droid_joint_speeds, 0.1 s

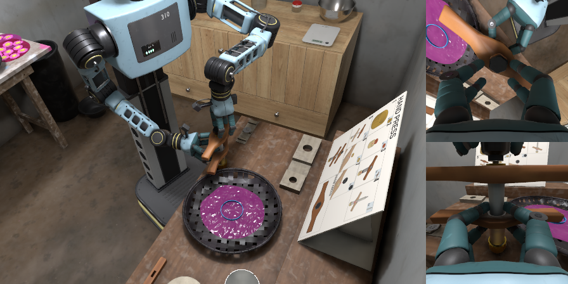R joints -34 -8 -12 105 116 -26 -43, 411 -30 887, 87 49 0, 49 -87 0, 16, tips 19 -17 130, 19 16 129, -19 20 130, -19 -20 130. L joints 74 15 -80 95 76 -96 52, 424 -11 987, -1 -2 -100, -90 44 0, 40, tips 19 28 131, 19 -28 131, -19 -28 131, -19 28 131. Torso joints 756. Base. Camera 1025 -522 1745, -55 42 -72, 67 74 -8

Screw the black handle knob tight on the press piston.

[0.00, 0.00, 0.00, 0.00, 0.00, 0.00, -0.01, 0.99, 0.000, 0.000, 0.000, 0.000, 0.000, 0.000, 0.000, 0.000, 0.000, 0.000, 0.000, 0.000, -0.21, 0.01, 0.15, 0.21, -0.22, -0.17, 2.27, 0.64, 0.000, 0.000, 0.000, 0.000, 0.000, 0.000, 0.000, 0.000, 0.000, 0.000, 0.000, 0.000, 0.000, 0.000, 0.000, 0.00]
